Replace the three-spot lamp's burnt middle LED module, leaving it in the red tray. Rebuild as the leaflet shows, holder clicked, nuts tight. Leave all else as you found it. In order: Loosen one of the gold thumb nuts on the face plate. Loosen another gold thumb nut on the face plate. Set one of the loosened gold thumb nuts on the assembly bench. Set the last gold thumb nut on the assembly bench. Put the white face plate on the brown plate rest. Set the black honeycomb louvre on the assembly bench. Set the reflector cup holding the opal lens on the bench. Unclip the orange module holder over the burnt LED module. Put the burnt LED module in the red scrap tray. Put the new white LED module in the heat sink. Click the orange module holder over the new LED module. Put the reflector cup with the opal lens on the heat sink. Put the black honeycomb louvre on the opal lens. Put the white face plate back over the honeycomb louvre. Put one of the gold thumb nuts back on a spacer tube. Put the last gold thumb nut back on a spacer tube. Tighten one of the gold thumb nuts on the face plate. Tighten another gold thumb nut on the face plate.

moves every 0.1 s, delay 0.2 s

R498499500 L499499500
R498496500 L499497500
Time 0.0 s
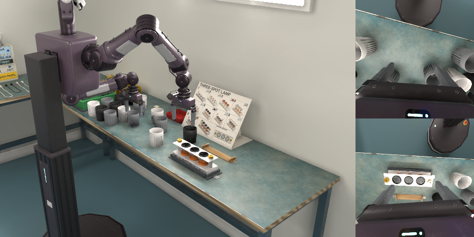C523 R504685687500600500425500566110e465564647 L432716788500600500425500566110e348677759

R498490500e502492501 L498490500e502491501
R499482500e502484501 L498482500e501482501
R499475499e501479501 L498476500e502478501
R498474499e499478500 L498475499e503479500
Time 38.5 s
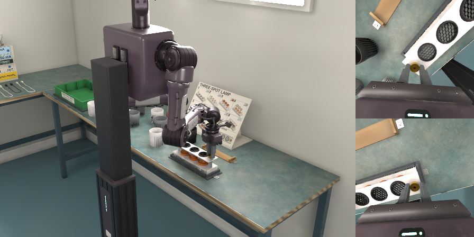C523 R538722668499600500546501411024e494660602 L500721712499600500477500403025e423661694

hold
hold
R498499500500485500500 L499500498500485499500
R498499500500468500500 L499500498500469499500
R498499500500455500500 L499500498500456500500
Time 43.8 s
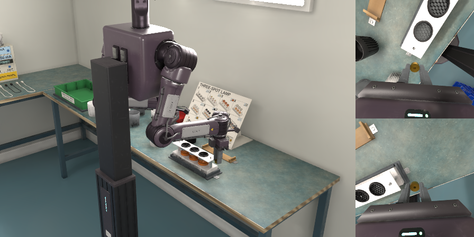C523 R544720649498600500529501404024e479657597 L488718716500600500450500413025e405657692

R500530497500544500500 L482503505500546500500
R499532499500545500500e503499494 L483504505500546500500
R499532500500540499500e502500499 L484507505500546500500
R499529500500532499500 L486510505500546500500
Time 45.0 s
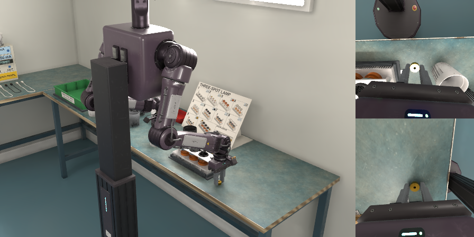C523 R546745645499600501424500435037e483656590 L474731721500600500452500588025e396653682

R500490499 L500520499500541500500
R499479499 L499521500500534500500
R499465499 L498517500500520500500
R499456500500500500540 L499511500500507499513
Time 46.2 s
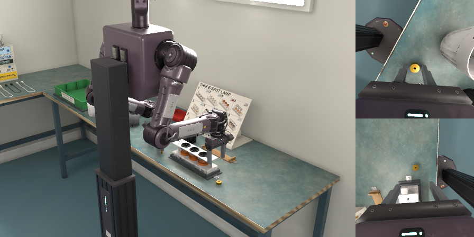C523 R541718654500600500424500435078e479655589 L474745721500600500535500594038e396654701

R472500544 L499470499
R472500544 L500459499500502500533
R474502541 L500457499500510500500
R477505536 L501461501500518500500
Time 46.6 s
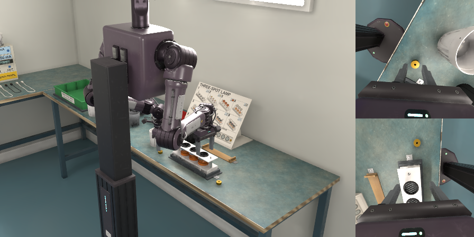C523 R529717674500600500424500435078e491658592 L474737721500600500535500594038e395653696

R484508524 L505470505500523501500
R491510512 L508479507500524501500
R496507505 L512487509500522501500
R499501501 L512494509500518500500
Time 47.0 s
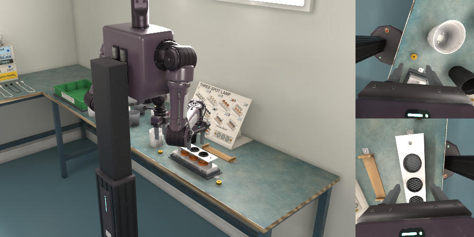C523 R519720689500600500424500435078e498660602 L475721722501600500556500583066e402655682

L507498506500511500500
hold
hold
hold
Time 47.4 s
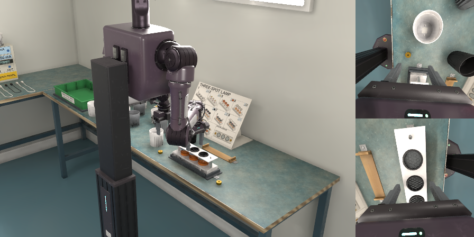C523 R519721691500600500424500435078e498660603 L480717726500600499576500565071e413657679

L500499499
R500500499
R500500499
R500500499
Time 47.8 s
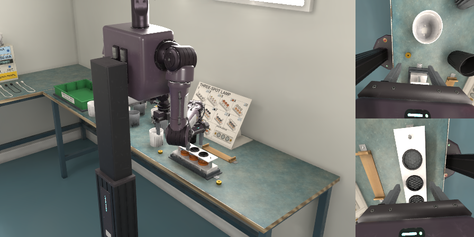C523 R519721690500600500424500435078e498660602 L479717726500600500576500565071e413657679

R500500499
hold
hold
R499505499
R499510499501499500500
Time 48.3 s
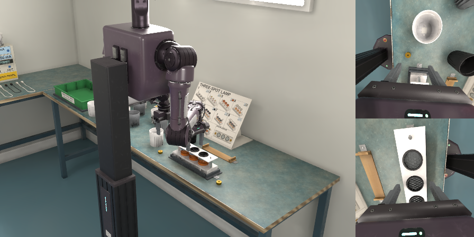C523 R519722690500600500424500435078e498660602 L480717726500600500576500565071e413657678

R500511499
R500509498500500500500
R500505499
hold
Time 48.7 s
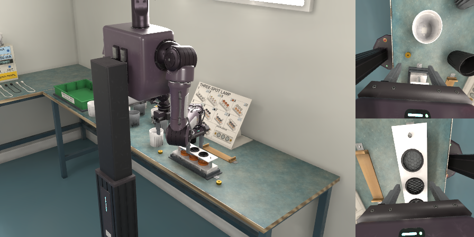C523 R519726690500600501424500435078e498660602 L480717726500600500576500565071e413657679

R499500499
R499500499500500500481
hold
hold
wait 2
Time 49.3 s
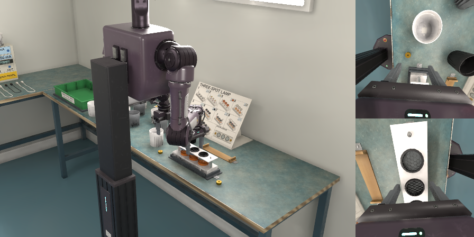C523 R519727690500600501424500435078e498660602 L480717726500600500576500565071e413657679

hold
R499498499
R499494499500500500490
R500489499
R500486500
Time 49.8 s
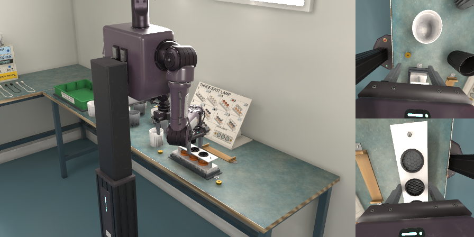C523 R519727690500600501424500435067e498660602 L480717726500600500576500565071e413657679

R501485501
R506486505
R514487512
R524491520
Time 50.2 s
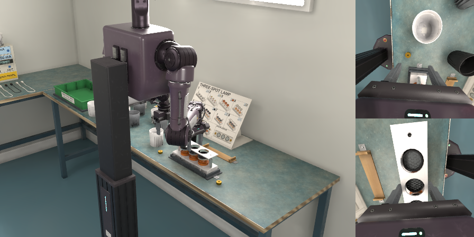C523 R519721690500600500424500435067e497660602 L480717726500600500576500565071e413657678

R532494528
R536496531
R538498532
R538499532
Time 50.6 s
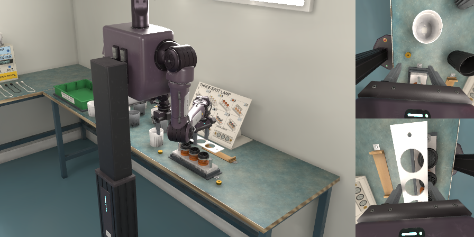C523 R529718699499600500424500435067e500660613 L480717726500600500576500565071e413657679

R536500531
R531503526
R524507520501500499500
R515513512
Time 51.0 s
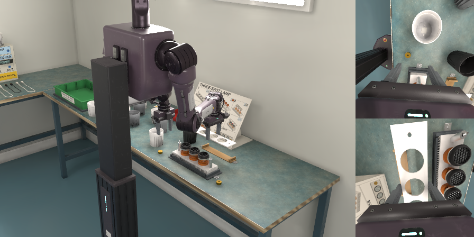C523 R546718713499600500424499435067e510657631 L480717726500600500576500565071e413657678

R506519504
R501530500
R500538499
R500538498
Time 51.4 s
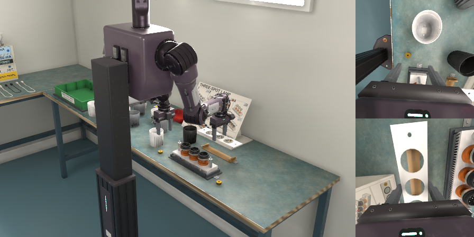C523 R553724720500600500424500435067e516653639 L480717726500600500576500565071e413657678

R500532498
R499520499
R499510499500500500512
R499504498
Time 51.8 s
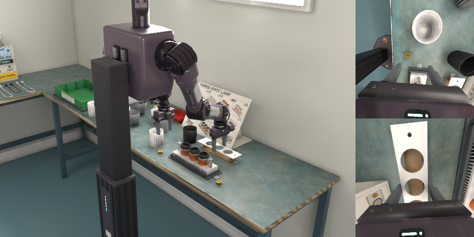C523 R553740720500600500424500435067e519649644 L480717726500600500576500565071e413657678

hold
hold
hold
hold
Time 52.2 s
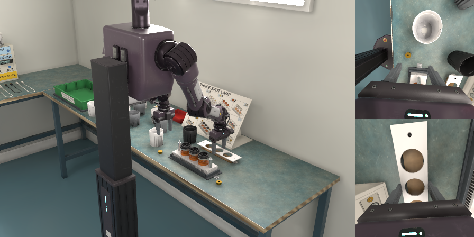C523 R553743720500600500424500435068e520648646 L479717726500600500576500565071e413657678

R499497499
R499489499
R500478499
R500465499
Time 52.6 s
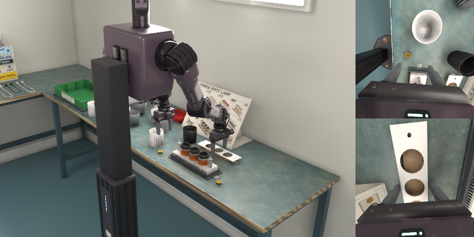C523 R553743720500600500424500435079e520648645 L480717726500600500576500565071e413657678

R499457498500500500494
R498460497
R495468494500500500500
R487477488
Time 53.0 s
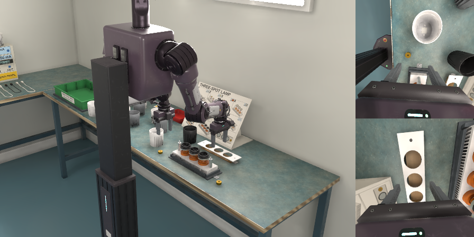C523 R553729720500600501424500435079e517652639 L480717726500600499576500565071e413657678

R478483481
R468490472
R462496466
R459499464
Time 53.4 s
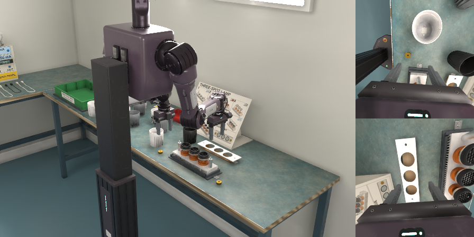C523 R548718715500600501424501435073e511656632 L480717726500600499576500565071e413657678

R459500464
R462502465
R465505469
R475507478
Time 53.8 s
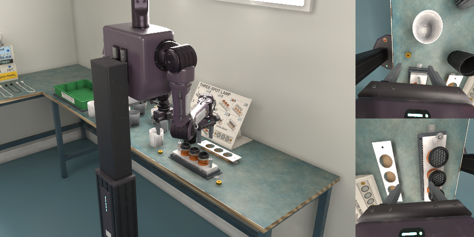C523 R530717700500600501424501435073e501660614 L479717726500600499576500565071e413657678

R485508487
R493505494
R498502498
R500500500500501500500
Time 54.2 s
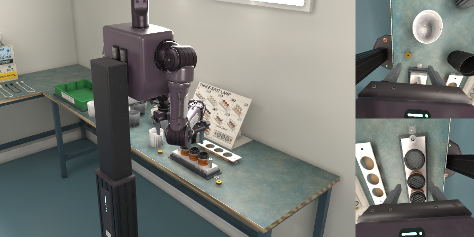C523 R519720691500600501424501435073e498660603 L479717726500600500576500565071e413657678

hold
hold
R499506498
R499512498
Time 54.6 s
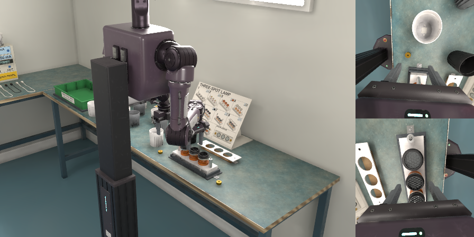C523 R519720690500600501424500435073e498660602 L480717726500600499576500565071e413657679

R500513499
R500511500
R499507499
hold
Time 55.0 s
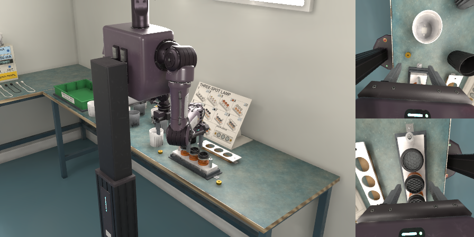C523 R519724690500600500424500435073e499660602 L480717726500600500576500565071e413657678

hold
R499499499500500500475
hold
hold
hold
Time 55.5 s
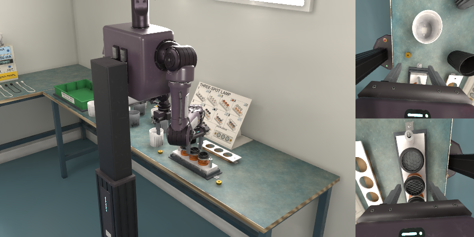C523 R519726690500600500424500435073e499660602 L480717726500600500576500565071e413657678

hold
hold
hold
hold
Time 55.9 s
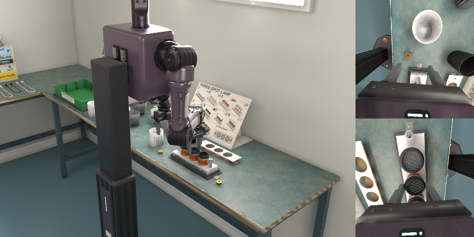C523 R519726690500600500424500435056e499660603 L480717726500600500576500565071e413657679

R500499499
R500494499
R501488498 L501500498
R505484495 L507500492
R511483491 L515499485
R522485484 L526499476
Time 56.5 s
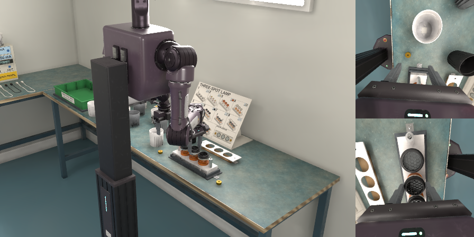C523 R519724690500600501424500435056e498660602 L480717726500600499576500565071e413657679

R532489477 L534499468
R538494473 L538500463
R541498471 L540500462
R542500471 L540499463
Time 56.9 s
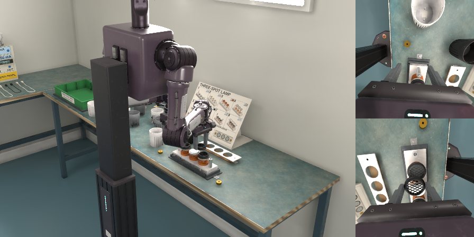C523 R528718684500600501424500435056e494660600 L490717716500600500576500565071e414659684

R541500471 L539500464
R540500471 L536503466
R539502472 L531505470
R533507477 L521508479
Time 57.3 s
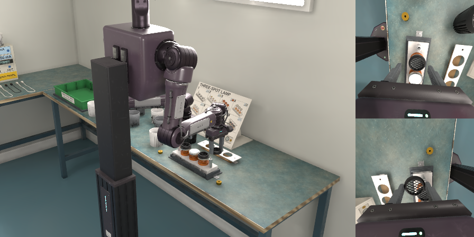C523 R547717671500600501424500435056e490660601 L508717700499600500576500565071e424660691

R525513482 L511510489
R515518489 L503507496
R506524495
R501534498
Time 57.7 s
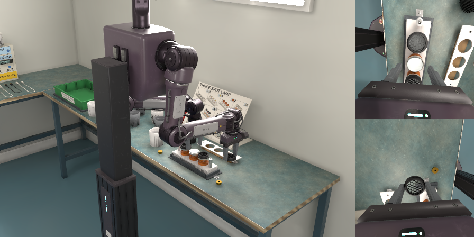C523 R560720661500600501424500435056e492660604 L518720691499600500576500565071e433660696

R500542499e513501496
R499540500
R499532500
R499521500
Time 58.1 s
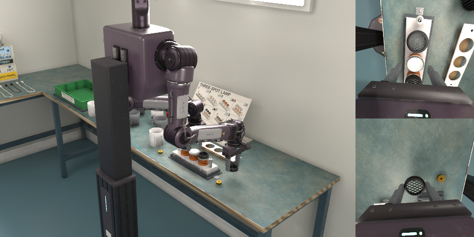C523 R563733659500600500424500435056e497660602 L518722690500600500576500565071e433660696

R498511500501500500517
R498504500
hold
L499500500
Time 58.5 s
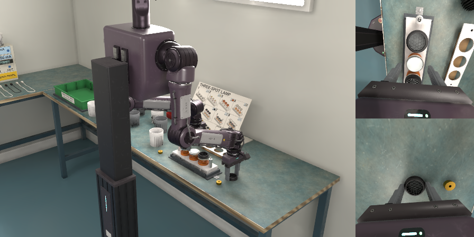C523 R564746659500600501424500435056e500660602 L519722690500600500576500565071e433660696

hold
hold
R499498500
R499490500
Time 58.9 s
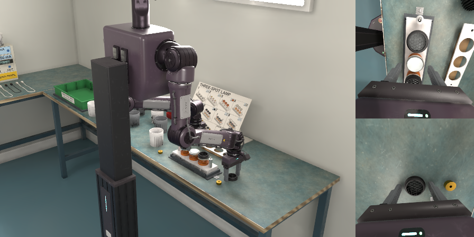C523 R564747659500600501424500435073e501660602 L519722690500600500576500565071e433660696

R499480500
R498468500
R499457500
R499453500
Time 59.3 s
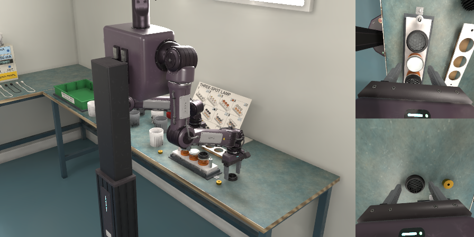C523 R564742659500600501424501435073e499660602 L519722690500600500576500565071e433661696

R498455500
R499465500
R499477500
R499489500
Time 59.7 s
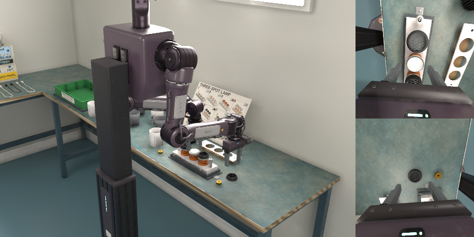C523 R563723659500600501424501435073e493660604 L518722690500600500576500565071e433661696

R499496500
hold
hold
hold
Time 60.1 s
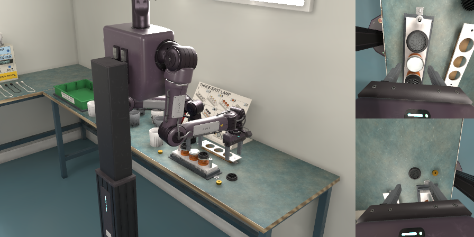C523 R563717659500600501424501435073e491660606 L519722690500600500576500565071e433660696

hold
R498499501
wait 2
R499499500
hold
L499501500
L499507500
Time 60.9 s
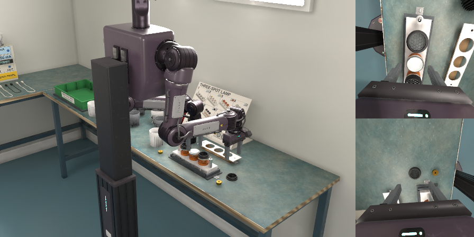C523 R563717659500600501424501435073e491660606 L518722690500600500576500565071e433660696

L500514500
L500517500
L499515500
L499508499
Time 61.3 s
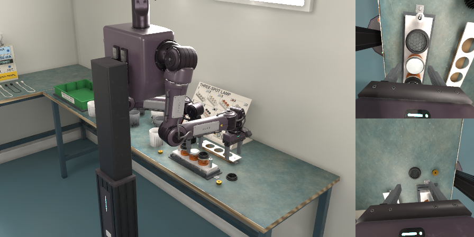C523 R563717659500600501424501435073e491660606 L519726690500600500576500565071e434660699

hold
hold
L499499500500500500476
hold
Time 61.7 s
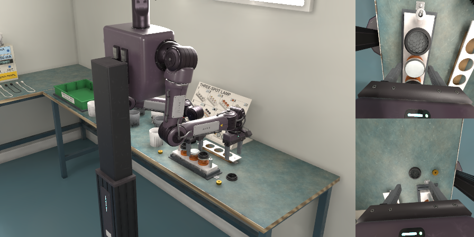C523 R563717659500600501424501435073e491660606 L519729690500600500576500565071e434660702

hold
hold
hold
hold
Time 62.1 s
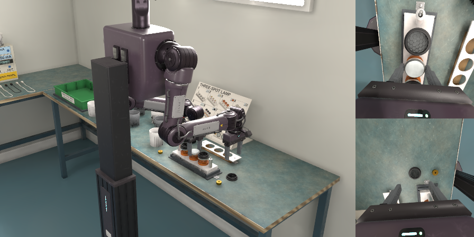C523 R563717659500600501424501435073e491660606 L519729690500600500576500565055e434660701

L499498500
L499494500500500500490
L499487499
L498478499
R497499501500500500496 L498471500
R491499505 L496473505
